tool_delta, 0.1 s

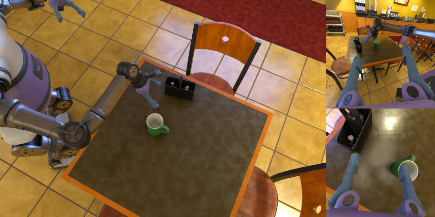R -23 1064 585, 54 84 -6, -10 -1 -100, 100. L -400 884 884, 62 13 -77, -69 -37 -62, 100. Camera 1957, 1 90 43, 100 -1 0

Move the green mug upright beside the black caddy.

R490552491505493492500 L500500500500500500500
